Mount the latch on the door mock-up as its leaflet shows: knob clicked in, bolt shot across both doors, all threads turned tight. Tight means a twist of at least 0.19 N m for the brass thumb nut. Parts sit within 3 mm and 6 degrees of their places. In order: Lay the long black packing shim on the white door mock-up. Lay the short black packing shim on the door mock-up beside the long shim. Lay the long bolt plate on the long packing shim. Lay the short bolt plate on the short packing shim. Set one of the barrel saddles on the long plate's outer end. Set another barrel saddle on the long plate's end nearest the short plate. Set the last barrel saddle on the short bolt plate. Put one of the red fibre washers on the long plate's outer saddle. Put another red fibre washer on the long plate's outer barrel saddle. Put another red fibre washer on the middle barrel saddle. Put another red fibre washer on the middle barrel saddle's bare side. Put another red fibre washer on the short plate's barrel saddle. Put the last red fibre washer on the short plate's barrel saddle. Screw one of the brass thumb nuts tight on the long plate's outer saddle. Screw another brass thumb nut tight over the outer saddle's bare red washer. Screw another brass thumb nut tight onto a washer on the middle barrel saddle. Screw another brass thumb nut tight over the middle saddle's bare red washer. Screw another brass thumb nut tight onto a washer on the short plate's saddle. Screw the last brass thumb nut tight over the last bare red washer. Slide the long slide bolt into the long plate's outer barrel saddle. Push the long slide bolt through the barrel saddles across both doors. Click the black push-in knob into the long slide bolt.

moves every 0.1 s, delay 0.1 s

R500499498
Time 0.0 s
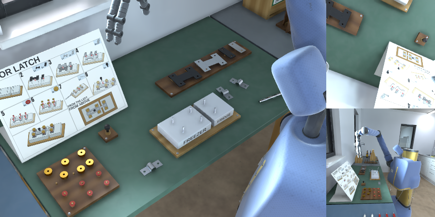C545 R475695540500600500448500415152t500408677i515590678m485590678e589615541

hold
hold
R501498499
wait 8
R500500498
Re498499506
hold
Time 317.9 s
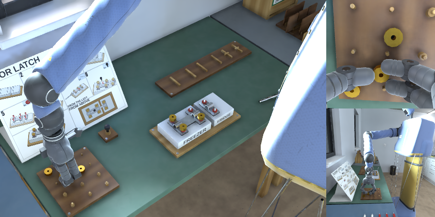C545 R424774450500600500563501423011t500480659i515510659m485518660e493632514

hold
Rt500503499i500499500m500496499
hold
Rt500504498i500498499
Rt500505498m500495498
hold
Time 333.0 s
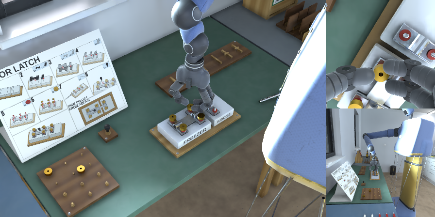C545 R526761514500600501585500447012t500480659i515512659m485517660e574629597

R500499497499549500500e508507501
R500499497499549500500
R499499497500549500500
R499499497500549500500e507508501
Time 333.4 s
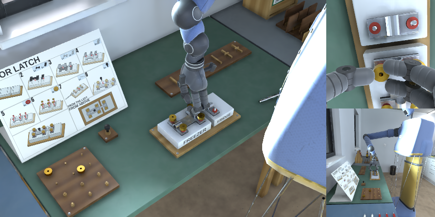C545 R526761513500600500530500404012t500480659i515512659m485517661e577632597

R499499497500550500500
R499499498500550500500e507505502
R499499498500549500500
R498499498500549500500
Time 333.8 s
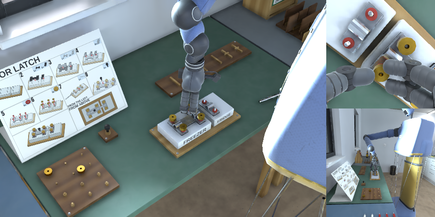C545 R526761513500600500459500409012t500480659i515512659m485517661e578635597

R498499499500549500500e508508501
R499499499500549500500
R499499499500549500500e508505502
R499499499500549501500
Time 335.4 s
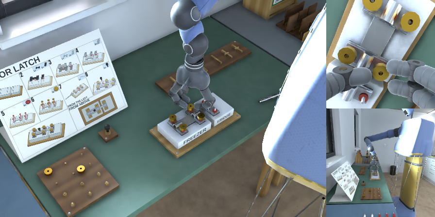C545 R525761513500600500409500541021t500476659i515518659m485521661e582641597

R500499498500457500500t500501500
R500499498500452500500e499492502
R500499499500452500500i500501500
R500498499500452501500e500491502
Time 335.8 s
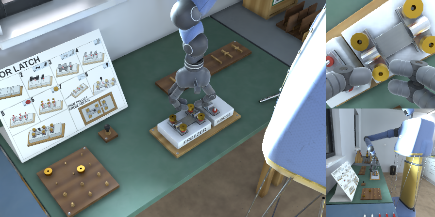C545 R525761513500600500403500477021t500477659i515521660m485522661e580638597

R501499499500451501500
R500498499501451500500
R501499499501451500500m500499499e497494500
R500499498500452500500
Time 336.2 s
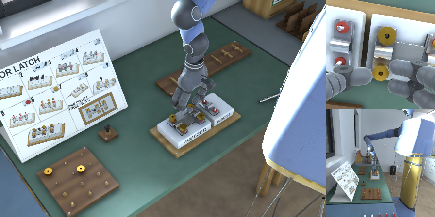C545 R525761513500600500442500419021t500477659i515521660m485522661e579636597

R500498499500451500500
R501499499500451500500e498493500
R501499499501452500500
R500498498501452500500
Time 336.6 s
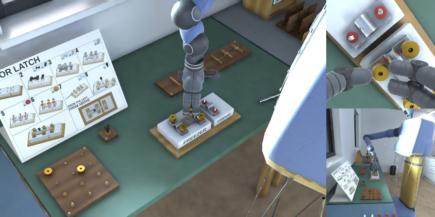C545 R525761513500600500509500400021t500477659i515521660m485521660e577633597

R500498498500451500500e498492501
R500499498500451500500
R500499499500451500500
R501499499500451500500e499492501
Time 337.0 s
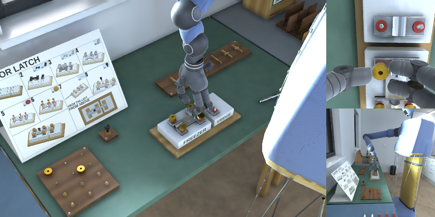C545 R525761513500600500572500431021t500477659i515521660m485521660e575630597

R500498499500451500500
R500498498500452500500
R500499498500452501500e498492500
R500499499501452501500
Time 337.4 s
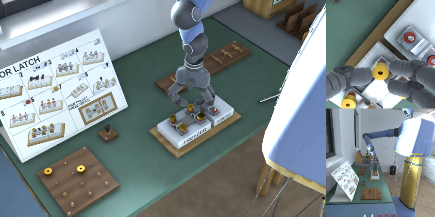C545 R525761513500600500600500495021t500477659i515521660m485521660e572626597

R500499499501451500500
R500498498500451500500
R500498499500451500500e498490501
R501499499500452500500
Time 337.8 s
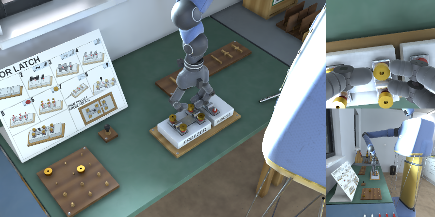C545 R525761513500600500579500562021t500477659i515521660m485521660e570623596

R500499498500452500500
R501499499500452500500t500502500i500499500m500499500e497492499
R501498499501451500500t500502499
R500498499500451500500t500502500
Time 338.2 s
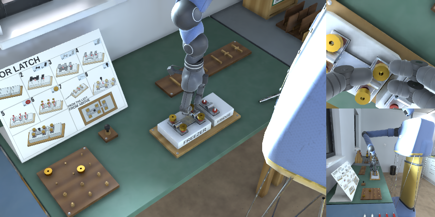C545 R525761513500600500520500598019t500478659i515520660m485520660e567619595

R500499498500451500500t500501499i500499500m500499500e497492500
R500499499500452500500t500500501
R501499498500457500500t500504500i500495500m500495500
R500498498500475500500
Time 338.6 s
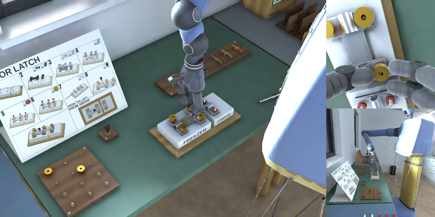C545 R525761513500600500453500588017t500480659i515519660m485519660e564616595

Rt500505500i500495500
R500499500500499500500t500499499i500495500m500500501
R500499500500506500500t500499499i500495500e502499500
R500499499500524500500i500495500
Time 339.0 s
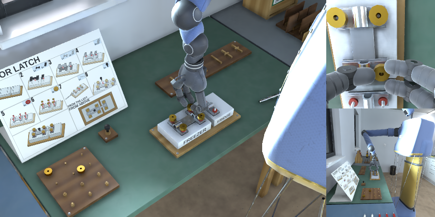C545 R525761513500600500449500586012t500480659i515513660m485517661e564616594

R501499499500540500500t500503499i500500499m500498499
R502499499500548500500t500506498i500499498m500496498e511509504
R502499499500549500500t500507497i500498498m500494497
R502499499500549500500
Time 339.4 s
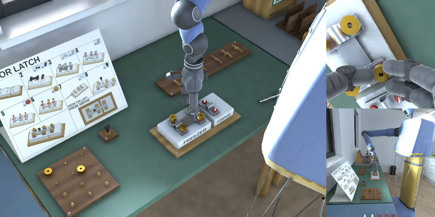C545 R525761513500600500510500599012t500481659i515512660m485518661e567619595

R502499499500549500500t500507497e509509502
R502500498500549500500
R502499498500549500500
R502499498500549500500
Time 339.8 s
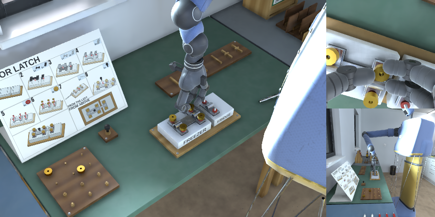C545 R525761513499600500573500569011t500481659i515512660m485518661e570623596

R502500497500549499500e507509502
R502500497500549499500
R502500497500549500500e507508501
R502500497500550500500
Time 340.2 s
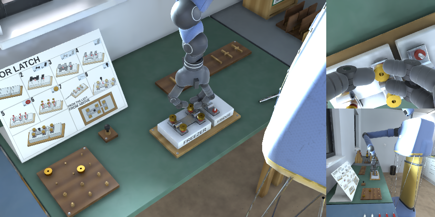C545 R525761514500600500600500505011t500481659i515512660m485518661e572626597

R501500496500549500500
R501500496500549500500e506509501
R501499496500549500500e506508501
R500499496499549500500e508508501
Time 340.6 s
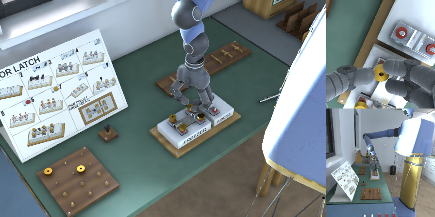C545 R526761514499600501578501438011t500481659i515512660m485518661e575629597

R500500496499549500500e508508501
R500500496500549500500e506508501
R499500496500549500500e506510500
R499500497499549500500e508507501
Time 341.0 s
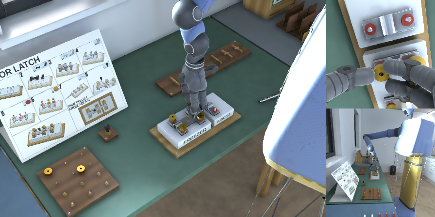C545 R526761513500600501519501402011t500481659i515512660m485518661e577632597

R499499497499549500500
R498499497500549500500
R498500497500549500500
R498500498500549500500e507506502
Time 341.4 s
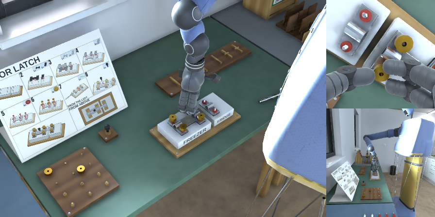C545 R526761513500600501450500413011t500481659i515512660m485517661e579636597

R498499498499550500500
R498500499500549500500
R498500499500549500500e508508501
R498499499500549500500
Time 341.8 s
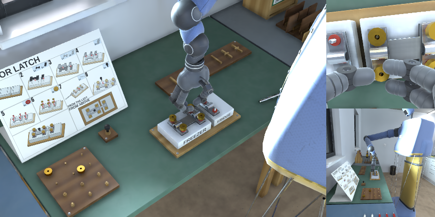C545 R526761513500600500406500467011t500481659i515512660m485517661e580638597

R499500500500549501500e509506501
R499500500500549501500
R499500500500546500500t500505497i500498499m500495497
R499500500500530500500t500502499i500499500m500498499e505503501
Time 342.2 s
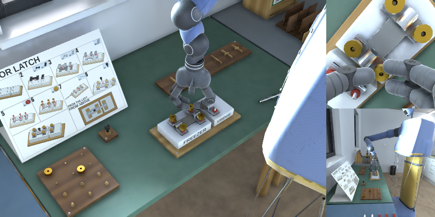C545 R525761512500600500406500535011t500481659i515512660m485517661e582641597

R500499500500512500500t500499500i500501500m500501500
Rt500498500i500503500m500503500
Rt500496500i500504500m500504500
Rt500495500i500505500m500505500
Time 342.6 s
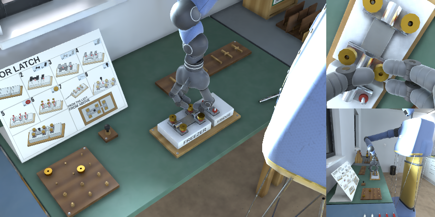C545 R525761513500600500411500545015t500479659i515514660m485519661e582641597

Rt500497500i500505500m500503500
Rt500499500
R500499499500497500500i500505500
R500499498500481500500t500501500m500499500
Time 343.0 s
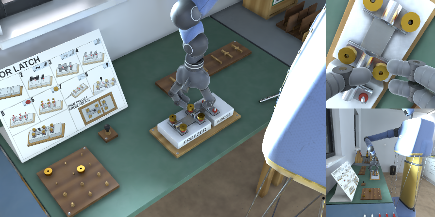C545 R525761513500600500410500543022t500476659i515518660m485522661e582641597

R500499498500463500500m500499499
R500499498500453501500e500492502
R500499499500451501500
R500498499501451500500t500501500
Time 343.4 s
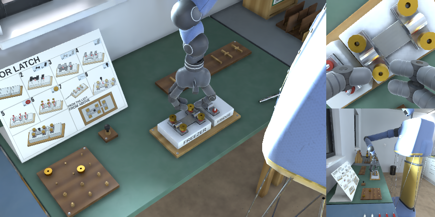C545 R525761513499600500401499483022t500477659i515521660m485521660e581639597

R501499499501451500500
R500499498500452500500e499492502
R500499499500452500500
R500498499501451500500
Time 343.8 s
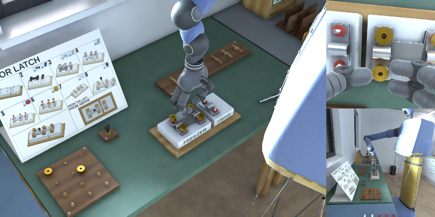C545 R525761513500600500436500423021t500477659i515521660m485521660e579636597

R500498499501451500500e498494501
R500499499500451500500
R501499499500452500500e499492501
R501499499500452500500
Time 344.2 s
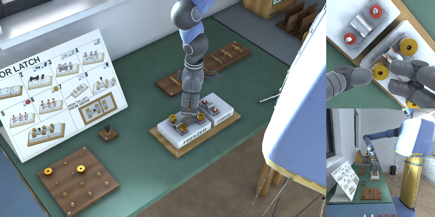C545 R525762513500600500502500400021t500477659i515521660m485521660e577633597

R500498498500451500500
R500499498500452500500e497493500
R500499498501452500500
R500498498501451500500
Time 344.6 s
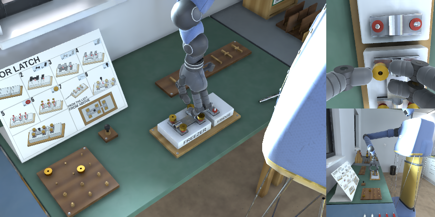C545 R525761513500600500567500426021t500478659i515521660m485521660e574630597

R501498499500451500500e499493500
R501499499500452500500
R501499499500452500500e498491501
R500499499500451501500
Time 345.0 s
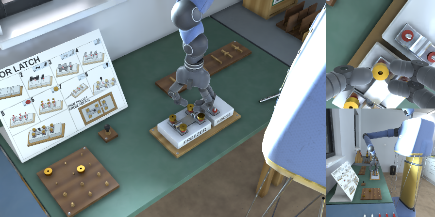C545 R526762513500600500599500487021t500478659i515521660m485521660e572627597

R499498499500451501500
R501499498500452500500e498493500
R500498498501452500500
R500498499501451500500e494490499
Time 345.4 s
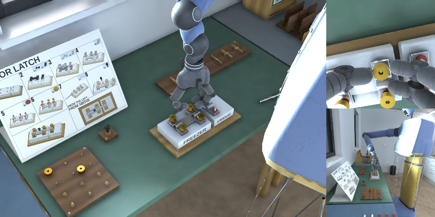C545 R525761513500600500584500555021t500478659i515521660m485521660e570624596

R501499499500451500500
R500499499500451500500
R500499499500452500500t500501499m500499500e496491499
R500498498500451500500t500503498i500498499m500498499
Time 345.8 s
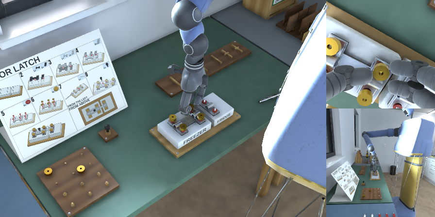C545 R525761513500600500527500596021t500478659i515521660m485521660e567620595

R501499498500452500500t500501499i500499500m500499500
R501499498500451500500t500502499i500498499m500498499e496490500
R500498499500453500500t500500501i500499501m500499500
R500498499500467500500t500503501i500496501m500495500
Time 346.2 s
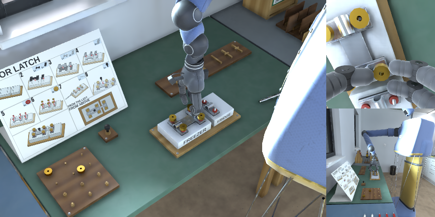C545 R525761513500600500458500591017t500480658i515520659m485520660e564616594

R500499499500486500500t500504501i500496501
Ri500495500m500496500
R500499499501501500500t500499500i500495500m500500501
R500499499501516500500i500495500
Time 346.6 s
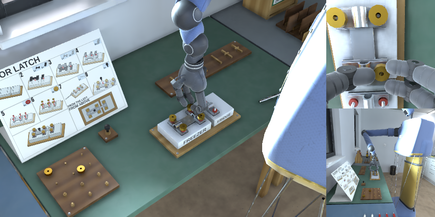C545 R525761513500600500447500585012t500481659i515515660m485517660e564616594

R500499499500535500500i500495500
R501499499500546500500i500495500e512510505
R502499499500549500500i500495500m500500499e510509503
R502499498500549500500t500503499i500500499m500497498
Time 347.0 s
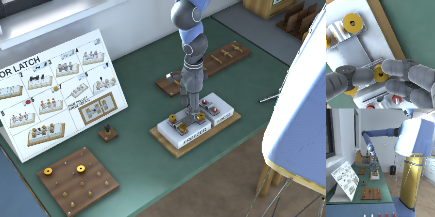C545 R525761513500600500503500600011t500480659i515509660m485517661e566619595

R502499498500549500500t500506498i500499499m500495498e509508503
R503500498500550500500t500507497i500498497m500493497
R502499498500549500500
R503499497500549500500i500497498e510510503
